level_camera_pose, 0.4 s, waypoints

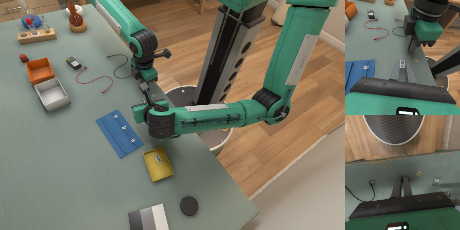R -57 618 552, -1 100 0, 61 0 -79, 7. L -49 585 448, -30 58 76, 93 0 36, 15. Camera 631, 8 82 56, 100 -9 0
R486655388499600500561500421007 L488646362470558576593500536015

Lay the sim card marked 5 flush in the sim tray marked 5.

R486654388499600500561500421005 L487646361471558576593500536010
